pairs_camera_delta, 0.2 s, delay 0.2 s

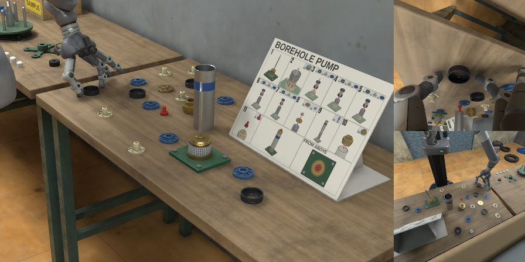R -345 -147 2073, 31 93 18, 59 -34 73, 75, tips 0 -50 176, 30 125 157, 0 48 178, -30 125 157. Base. Camera 806, 2 -90 -44

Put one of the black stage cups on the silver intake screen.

position x=+0 y=+1 z=+0 grip=-16 thumb thumb_x=+0 thumb_y=+10 thumb_z=+0 index index_x=+0 index_y=+0 index_z=+0 middle middle_x=+0 middle_y=-10 middle_z=+0 ring ring_x=+0 ring_y=+0 ring_z=+0
